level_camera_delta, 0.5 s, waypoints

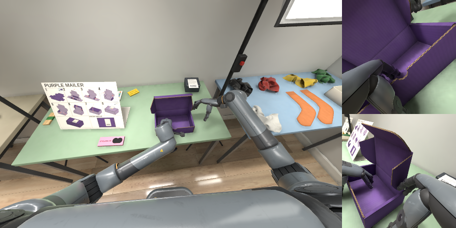R 173 548 435, -37 90 -22, -60 -5 80, 86, tips 16 -4 124, 28 99 125, 6 97 125, -17 98 121. L -16 646 370, -1 100 4, 0 4 -100, 96, tips 17 9 123, 29 -102 125, 6 -105 124, -18 -103 121. Base. Head -4 52. Camera 662, 0 79 62, 100 0 0

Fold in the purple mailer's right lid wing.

R457490505520502473509t501495499i501507498m500506500r500506500 L498512499495500500499t500501500i500500500m500500501r500501500 B500500500
